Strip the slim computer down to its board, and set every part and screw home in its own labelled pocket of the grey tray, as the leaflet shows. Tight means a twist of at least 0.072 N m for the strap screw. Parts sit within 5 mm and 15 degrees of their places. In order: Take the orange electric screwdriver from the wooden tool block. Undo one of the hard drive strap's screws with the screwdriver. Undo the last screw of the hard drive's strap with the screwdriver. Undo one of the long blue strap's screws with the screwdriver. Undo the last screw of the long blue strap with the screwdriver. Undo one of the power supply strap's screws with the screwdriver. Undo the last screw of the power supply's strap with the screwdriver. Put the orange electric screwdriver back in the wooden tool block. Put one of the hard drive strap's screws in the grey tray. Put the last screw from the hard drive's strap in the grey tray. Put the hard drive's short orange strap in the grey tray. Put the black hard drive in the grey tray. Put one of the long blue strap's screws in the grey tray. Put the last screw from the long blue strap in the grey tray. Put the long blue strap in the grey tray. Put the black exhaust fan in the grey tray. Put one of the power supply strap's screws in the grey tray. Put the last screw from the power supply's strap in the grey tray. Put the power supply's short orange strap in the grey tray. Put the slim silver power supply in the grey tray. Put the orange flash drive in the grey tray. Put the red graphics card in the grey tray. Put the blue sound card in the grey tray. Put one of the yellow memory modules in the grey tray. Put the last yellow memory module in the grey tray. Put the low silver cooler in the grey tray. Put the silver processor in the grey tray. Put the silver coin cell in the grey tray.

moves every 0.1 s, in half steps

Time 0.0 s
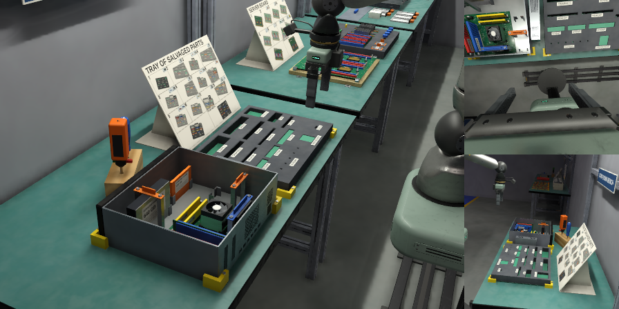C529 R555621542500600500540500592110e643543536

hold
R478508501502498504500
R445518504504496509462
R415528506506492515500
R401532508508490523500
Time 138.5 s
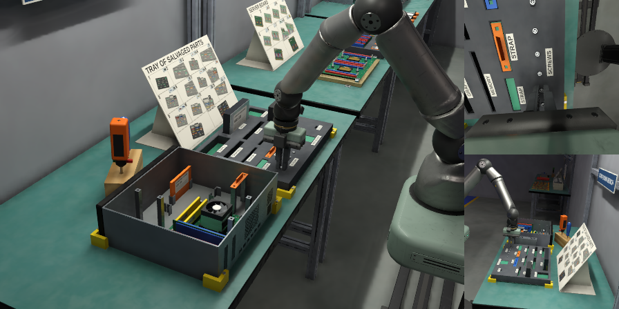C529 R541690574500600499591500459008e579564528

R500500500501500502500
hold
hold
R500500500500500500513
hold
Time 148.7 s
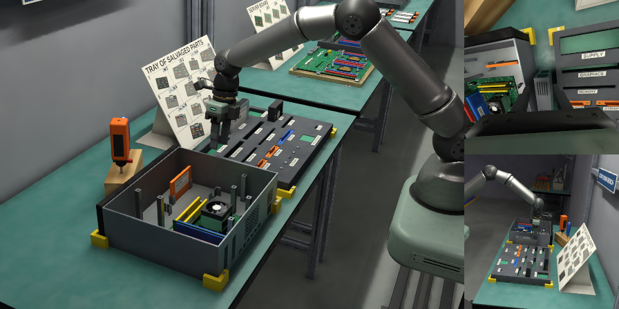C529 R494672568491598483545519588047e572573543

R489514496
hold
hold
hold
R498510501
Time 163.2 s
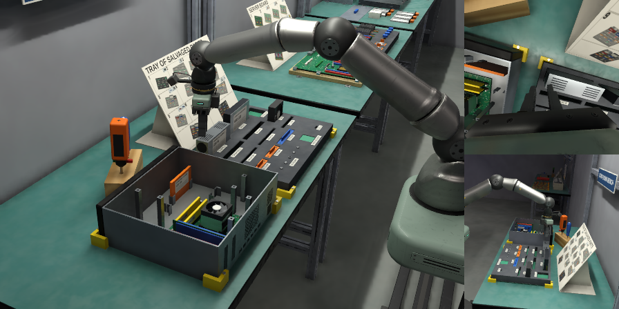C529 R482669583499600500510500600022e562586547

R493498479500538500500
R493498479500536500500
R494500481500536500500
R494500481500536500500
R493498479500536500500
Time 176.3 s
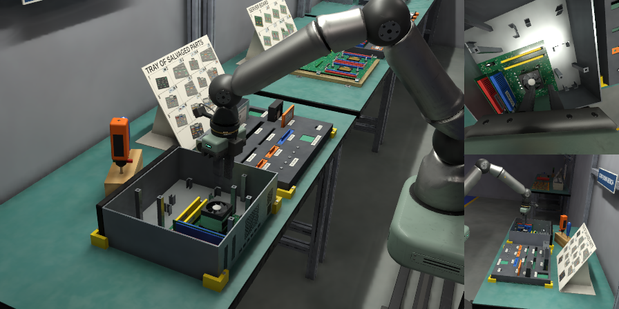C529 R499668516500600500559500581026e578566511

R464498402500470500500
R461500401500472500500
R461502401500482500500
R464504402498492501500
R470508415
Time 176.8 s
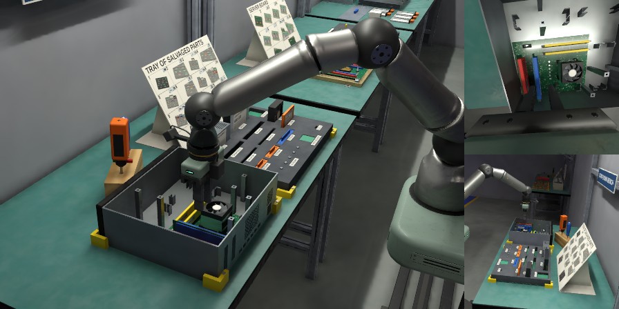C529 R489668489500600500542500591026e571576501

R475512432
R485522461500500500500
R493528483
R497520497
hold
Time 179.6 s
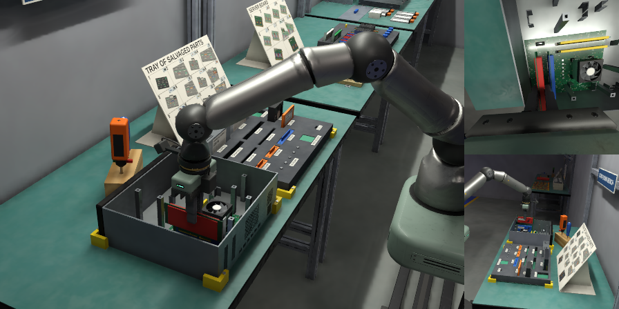C529 R486669483500600500545500589012e569580497

R509438566500522500500
R512456578500530500500
R514472581500534500500
R513484584502538499500
R513492586499538498500
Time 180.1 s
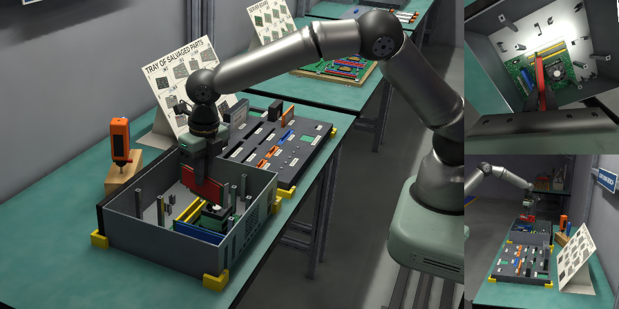C529 R489660505500600500570500571012e574571505

R514496588499538498500
R514496588500538500500
R513498586502538499500
R513498586502538499500
R512496588500538500500
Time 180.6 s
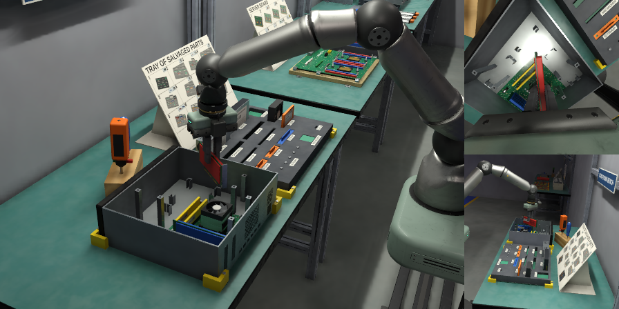C529 R493659529500600500591500541012e576568513

R514496588500536500500
R514498588500536500500
R513498586500538500500
R513496586500538500500e494504520
R513496586500538500500
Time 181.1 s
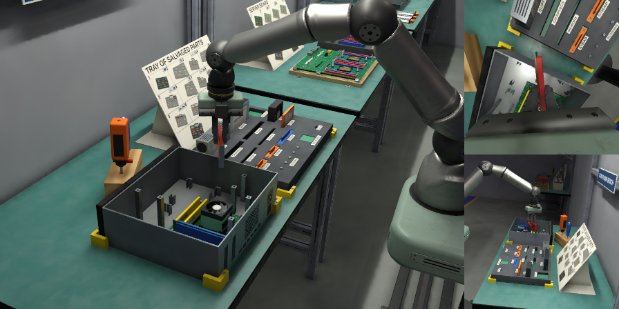C529 R497659553500600499600500506012e575568520

R513498586501538502500
R514500588503536501500
R513502586502536499500
R513506586500538500500
R514512588500536500500
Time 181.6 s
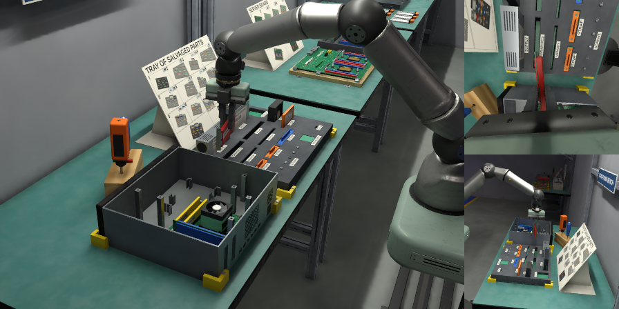C529 R500659577500600500596500471012e572571529

R513520590500530500500
R514532588500520500500
R512544573501510502500
R509554555
R505560531500500500500
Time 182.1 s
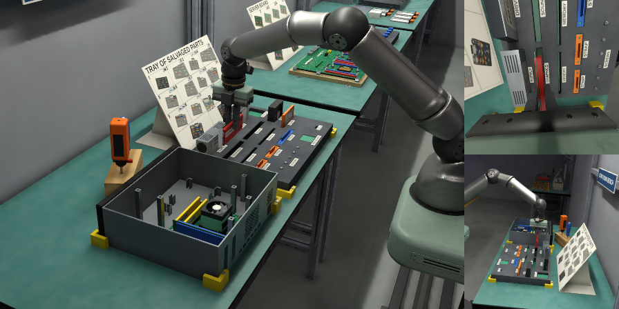C529 R503671597500600500591500458012e566578540

R502556514
R502534504
hold
hold
hold
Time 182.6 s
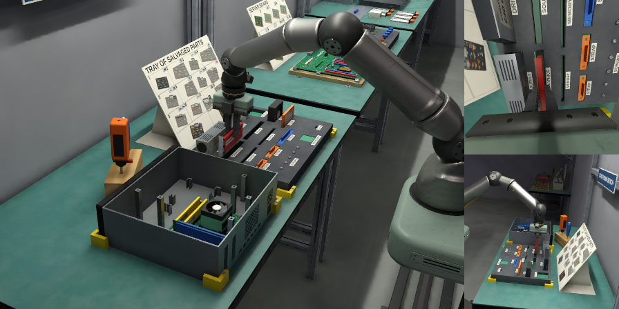C529 R504677598500600500591500458012e564581542

R502504499
R504510498
R503514497500502500500
R501516497
R500522500
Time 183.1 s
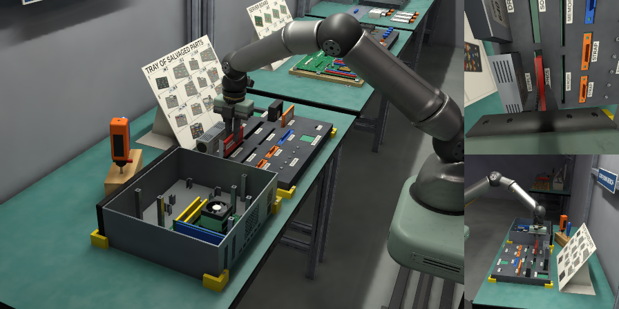C529 R504681598500600500591500458012e563582542

R501528502
R500530500
R500526500
R500516500
hold
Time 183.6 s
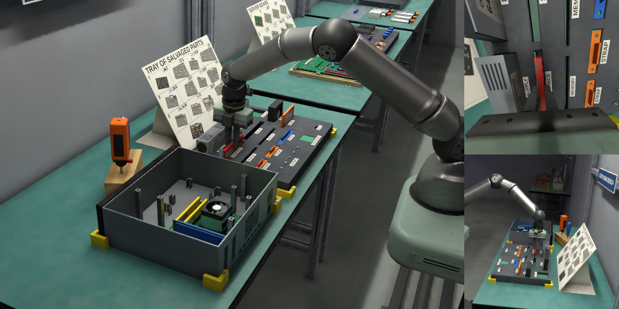C529 R504687598500600500591500458012e561585543

hold
hold
R500500500500500500514
hold
hold
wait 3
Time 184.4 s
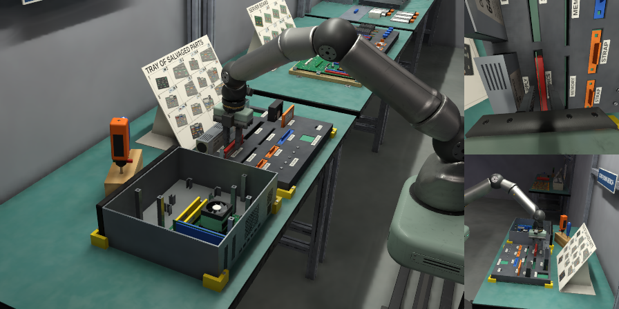C529 R504687598500600500591500458026e561585543

R500472500
R500444500e512478488
R500440491
R497454477500496500500
R494466457500486500500
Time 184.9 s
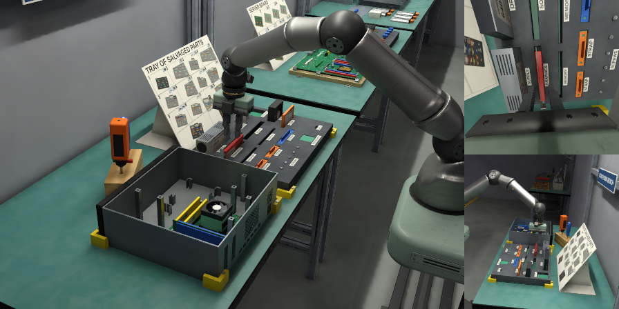C529 R504675594499600500592500460026e564580539

R492474436500474500500
R488482422499466498500
R489486420499464498500
R489490420500462500500
R489492420500462500500
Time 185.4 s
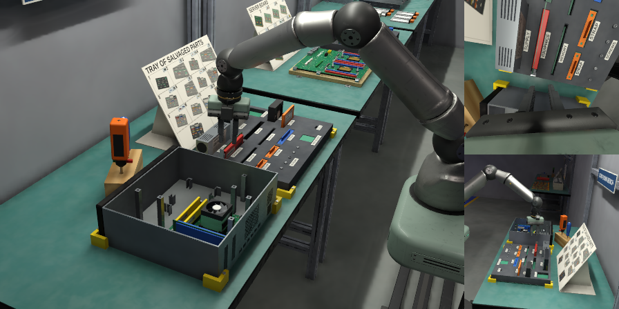C529 R501671573500600500600500492026e569573530

R489496420500462500500
R489496420500462500500
R490496422500462500500
R487496421500462500500
R489496420500464500500
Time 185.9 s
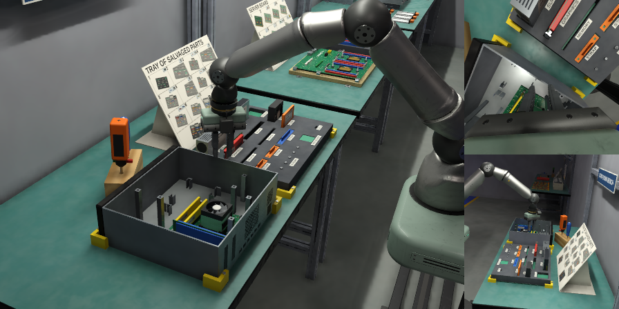C529 R498670551500600500596500529026e573570522

R489498420499464498500
R490498422499462498500
R489498420500462500500
R489496420500462500500
R487496421500462500500e502504471
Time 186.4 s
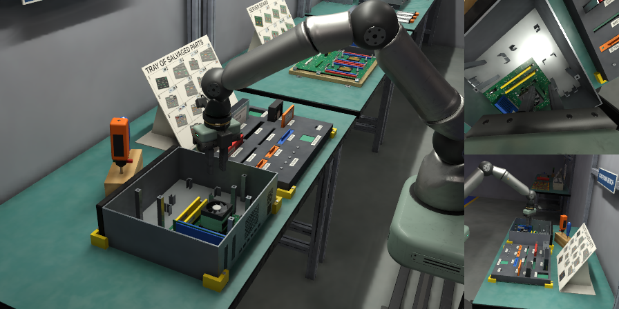C529 R495669529500600500579500561026e574569516

R487498421500462500500e501506471
R489498420500464500500e500506474
R490500422498464501500e499506477
R489500420498462501500
R488500418500464500500
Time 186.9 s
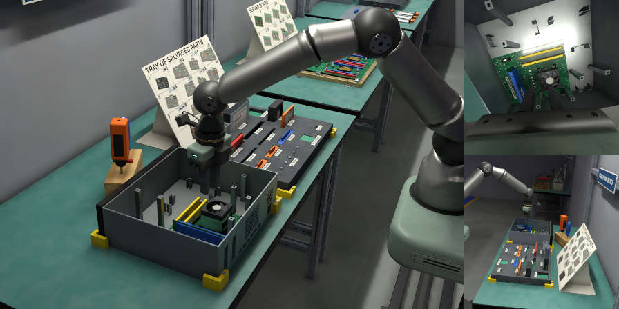C529 R492668506500600500553500585026e574571508

R488502413500468500500
R490508417500480500500
R490512428
R493522453
R498528479
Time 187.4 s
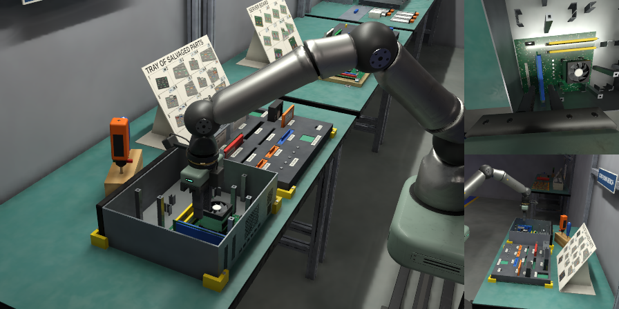C529 R489672488500600500542500591026e571576501

R498520496
hold
hold
hold
hold
R500518500
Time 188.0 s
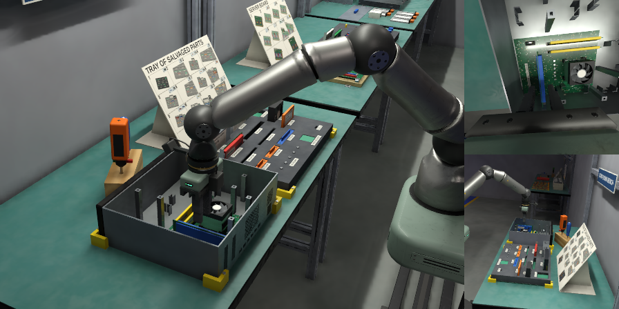C529 R489674488500600500542500591026e570577500

R500536500
R500542500
R501540502
R498538501
R498534501
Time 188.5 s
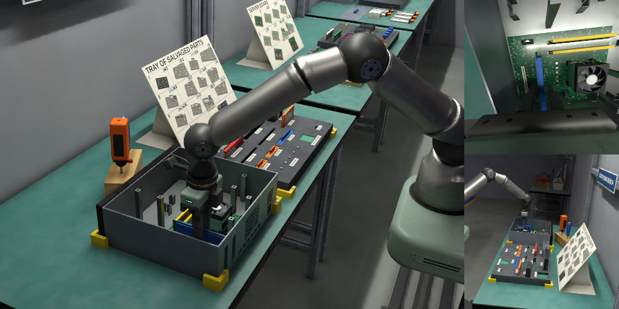C529 R489685488500600500542500591026e567581500

R500520500
hold
hold
R500500500500500500474
hold
hold
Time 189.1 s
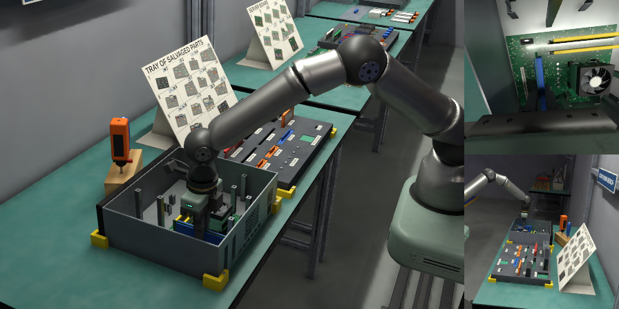C529 R489687488500600500542500591013e566582499

hold
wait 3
R500482500
R500464500
R500438500
R500432500
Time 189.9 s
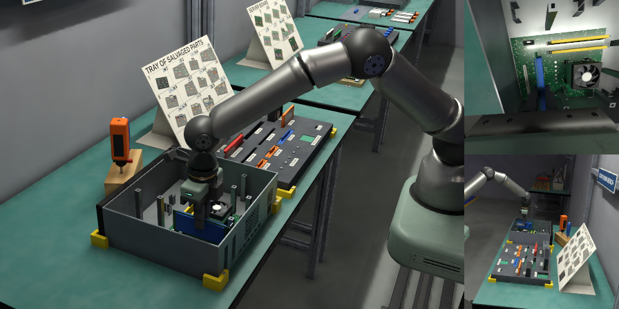C529 R489678488500600500542500591012e569579500

R502418504
R504412514
R506424528500502500500
R508444542500506500500
R513468560500516500500
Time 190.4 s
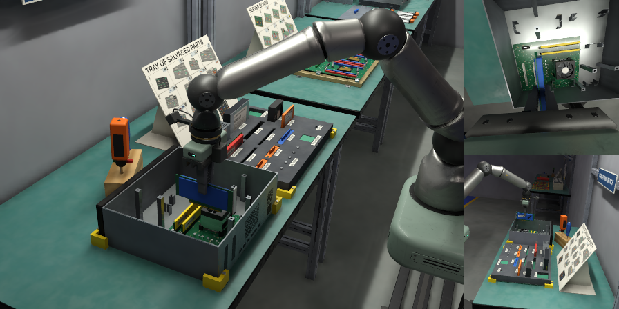C529 R491659496500600500545500589012e575571505

R518486577500526500500
R521496593499532498500
R522498601499534498500
R523502603500536500500e513484525
R523502603502536499500
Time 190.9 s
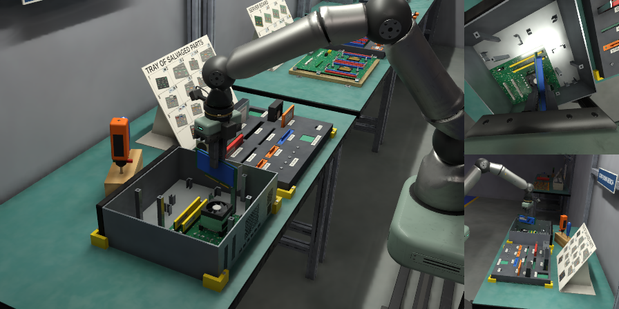C529 R496658520500600499569500573012e579565513

R522502601502536499500
R522502606500536500500
R524500605500538500500
R523502603500536500500
R523502603502536499500
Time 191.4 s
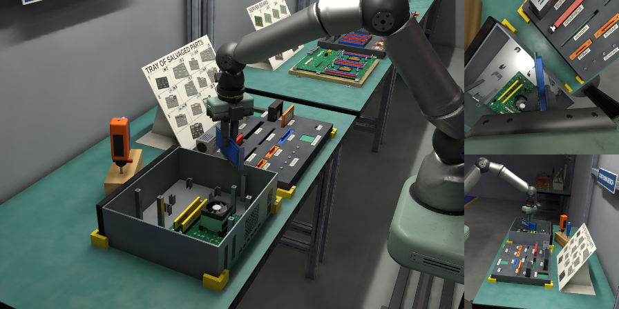C529 R503659551500600500591500542012e580563522

R523502603502536499500
R523502603500536500500
R524502605500536500500
R524502605501536502500
R522500601501536502500
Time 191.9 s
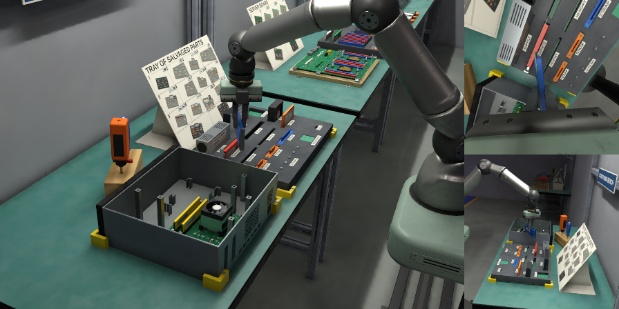C529 R510660580500600500600500508012e578565532

R522500601500536500500
R522502601500536500500
R523504603502536499500e478526540
R523506603502536499500e477530543
R521510602500536500500e481534552
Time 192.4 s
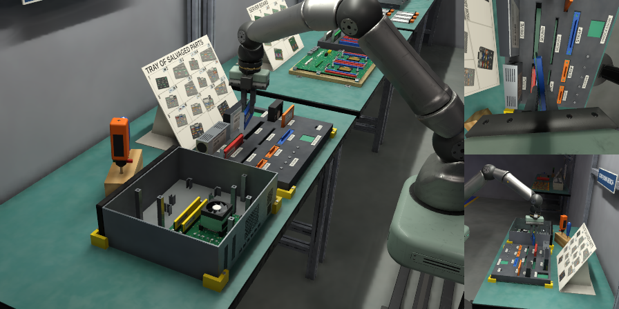C529 R516661608500600500596500473012e573571544

R523512603500534500500e484536557
R522520601501524502500e485540561
R522530595501512502500
R518542577
R514548557
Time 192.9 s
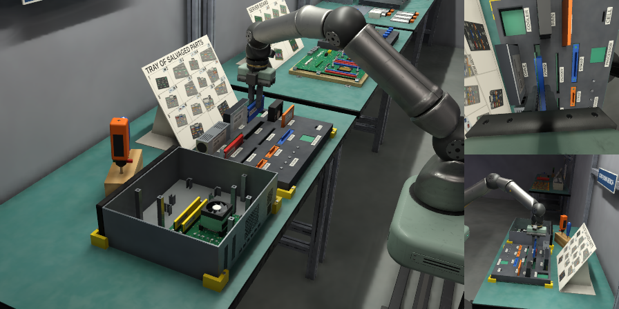C529 R521669633500600499591500458012e569582560

R507552532502500499500
R502550514
R501532502
hold
hold
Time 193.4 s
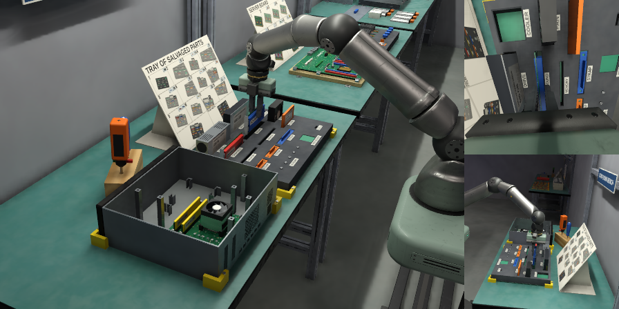C529 R522678636500600500591500458012e567588564

hold
R498506501
R496516502498502501500
R497524499
R500528500
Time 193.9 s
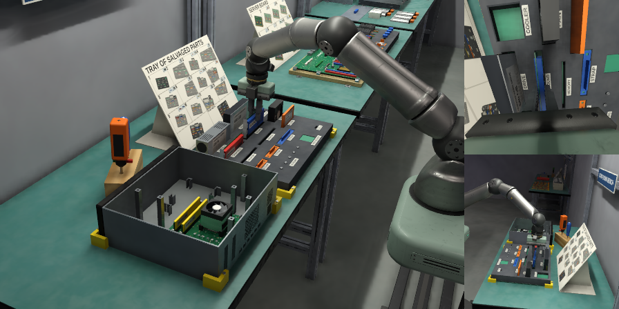C529 R521682636500600499591500458012e567590565

R500532500
R500534500
R499522498
R500506500
hold
hold
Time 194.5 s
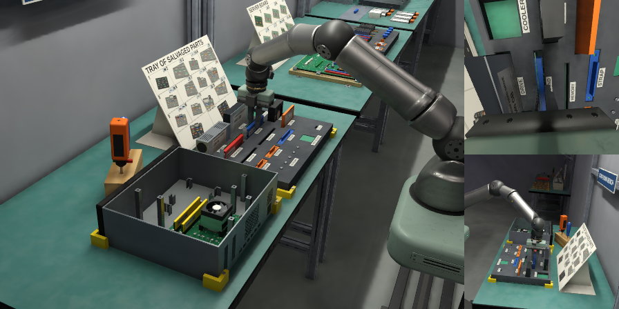C529 R521687636500600500591500458012e566592566

R500500500500500500514
hold
hold
hold
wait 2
R500472500
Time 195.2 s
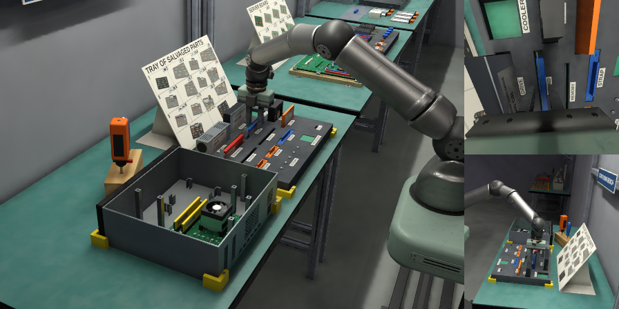C529 R521687636500600500591500458026e566592566

R499446498
R497440493
R492452482
R483460457
R476468430500500500487
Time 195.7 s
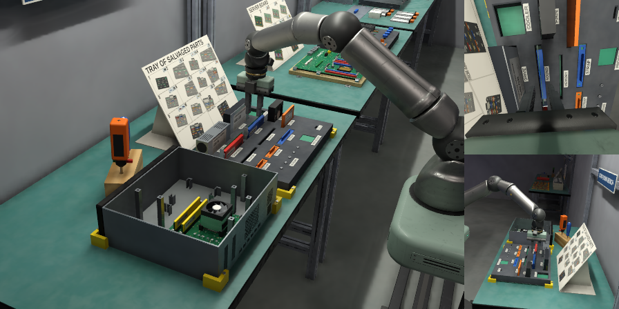C529 R520674631500600499591500457026e568585561

R468478411
R463486405
R461492401
R463496400e494484435
R463498400
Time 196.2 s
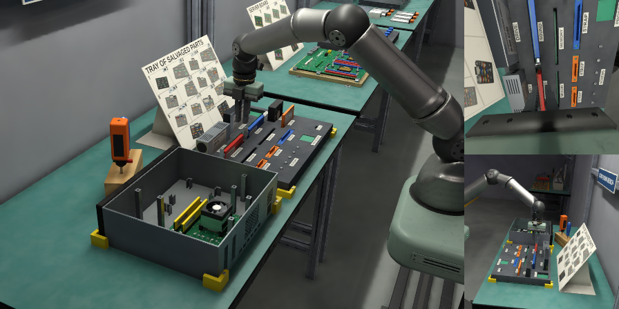C529 R510670605499600500591500458013e567578544

R462500399
R463500400
R461498401
R462500399
R462500399
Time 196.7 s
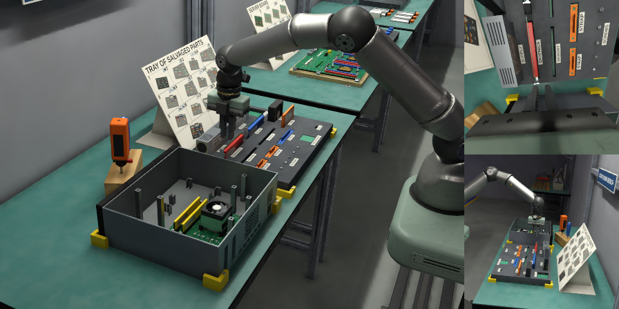C529 R500670577500600500591500457013e567575529

R462500399
R463502400
R463502400
R461502401500498500500
R461506401e491522449
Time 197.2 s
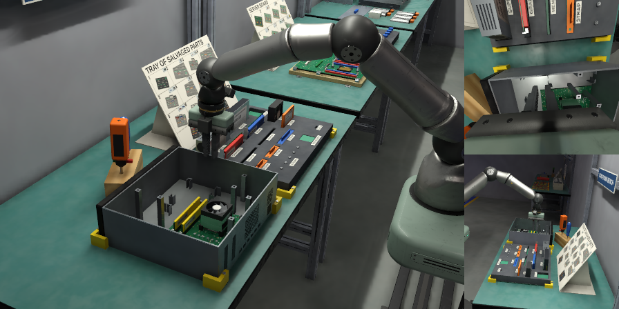C529 R489670549500600500591500458013e566578516

R463510400500500500500
R463516400
R465522404
R469530420
R478538440
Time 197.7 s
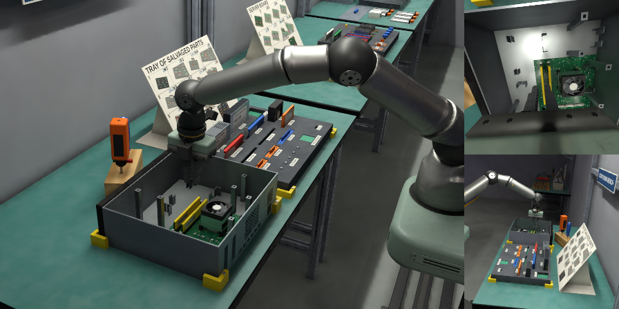C529 R480676523500600500591500458013e562586504

R487546466
R494546487
R499528498
R500510500
hold
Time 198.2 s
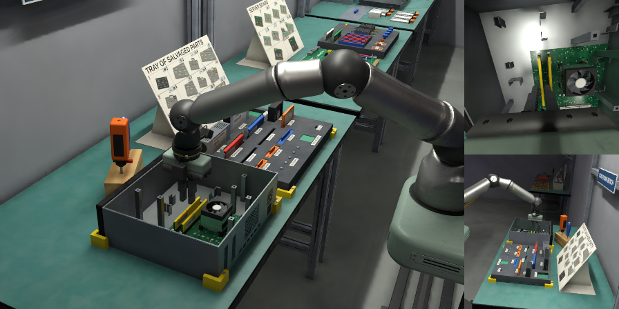C529 R478684519500600500591500458013e560591502

hold
hold
hold
R500516500
R500534500
R500540500
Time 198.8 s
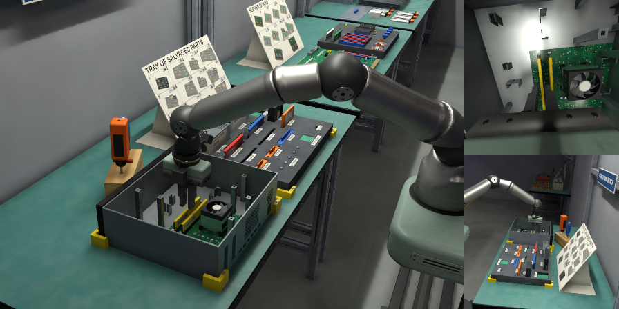C529 R478689519500600500591500458013e559593502

R500534500
R500520500
hold
R502500499
R500500500500500500487
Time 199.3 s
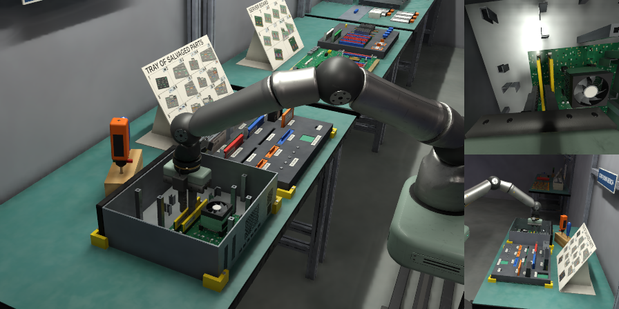C529 R478693519500600500591500458013e558595502

R500500500
hold
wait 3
R500482500
R501462502
R503430507
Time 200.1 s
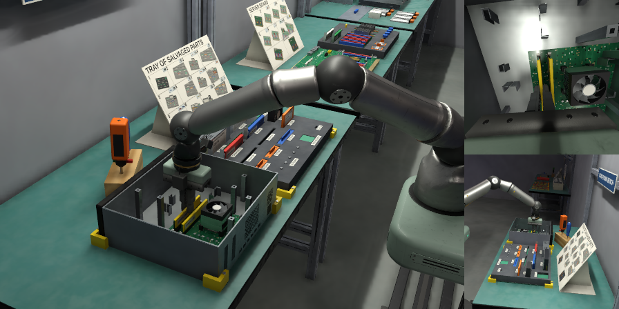C529 R478690519500600500591500458005e558593502

R509416516
R518422531
R526428550
R536438567
R542452577
